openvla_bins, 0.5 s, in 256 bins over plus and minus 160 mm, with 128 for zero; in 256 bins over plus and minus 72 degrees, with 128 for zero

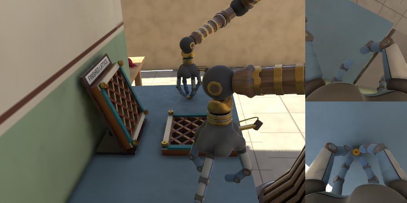R 211 -50 1670, 9 90 42, -95 21 -24, 34, tips 0 -27 179, 26 0 179, 0 27 179, -27 0 179. L 183 210 804, 9 90 42, 85 15 -51, 33, tips 0 26 163, 146 0 157, 0 -26 162, -146 0 158. Base. Camera 713, -9 -90 -42

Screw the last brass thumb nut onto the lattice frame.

129 141 133 128 128 128 29 128 133 128 122 128 128 128 124 128 134 128 128 128 128 128 128 128 128 43 128 128 128 128 128 128 128 128 128 128 128 128 128 128 128
